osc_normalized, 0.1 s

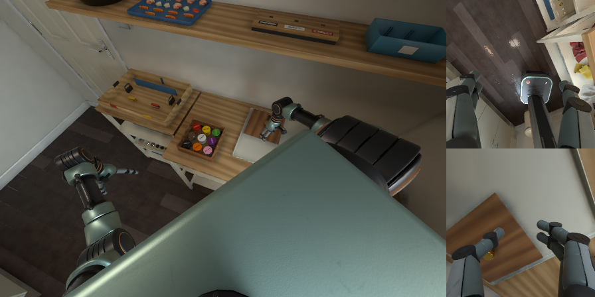R 351 -540 949, 0 1 -100, -2 100 1, 54, tips 0 -37 146, 12 35 146, -12 35 147. L 544 237 1007, 0 0 -100, 0 -100 0, 126, tips 0 75 145, 12 -74 147, -12 -74 147. Base. Camera 107 -39 1684, 39 -28 -88, -58 -82 0

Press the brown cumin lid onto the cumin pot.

[-0.110, -0.107, -0.002, -0.001, 0.000, 0.023, 0.14, 0.000, 0.000, 0.000, 0.000, 0.000, 0.000, 0.000, 0.000, 0.000, 0.000, 0.000, 0.000, 0.000, 0.000, 0.000, -1.00, 0.000, 0.000, 0.000, 0.000, 0.000, 0.000, 0.000, 0.000, 0.000, 0.000, 0.000, 0.000]
